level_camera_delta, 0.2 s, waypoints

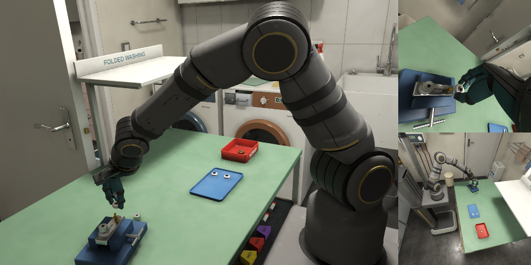R -215 406 628, 1 100 0, -64 0 77, 18, tips 13 22 104, 20 53 105, 5 52 105. Base. Camera 512, -2 36 93, 100 6 0

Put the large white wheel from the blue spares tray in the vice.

R492503493499498500486t500509498i500496499m500495498 B500500500
